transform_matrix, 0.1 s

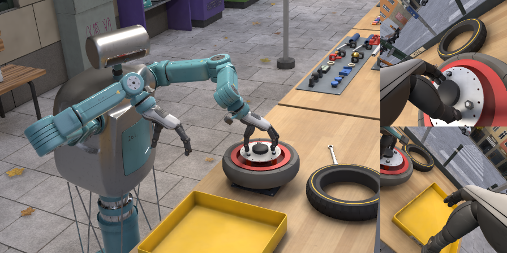R 447 -262 266, 0 0 -100, 100 0 0, 96, tips 15 -12 123, 21 106 124, 4 106 125. L 621 44 133, 0 0 -100, -91 -42 0, 72, tips 15 -3 125, 21 -90 125, 4 -90 125. Base. Camera 1166 -1481 1020, -42 79 -44, 90 43 -8
right matrix: 0.005 1.000 -0.001 0.447 1.000 -0.005 0.003 -0.262 0.003 -0.001 -1.000 0.266; gripper: 0.096; thumb: 0.015 -0.012 0.123; index: 0.021 0.106 0.124; middle: 0.004 0.106 0.125
left matrix: 0.416 -0.909 0.000 0.621 -0.909 -0.416 0.001 0.044 -0.001 0.000 -1.000 0.133; gripper: 0.072; thumb: 0.015 -0.003 0.125; index: 0.021 -0.090 0.125; middle: 0.004 -0.090 0.125
base: 0.000 0.000 0.000

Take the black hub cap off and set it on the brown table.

right matrix: 0.006 1.000 -0.001 0.447 1.000 -0.006 0.004 -0.262 0.004 -0.001 -1.000 0.265
left matrix: 0.415 -0.910 -0.003 0.621 -0.910 -0.415 0.001 0.044 -0.002 0.003 -1.000 0.131; gripper: 0.069; thumb: 0.015 -0.005 0.125; index: 0.021 -0.087 0.125; middle: 0.004 -0.087 0.125
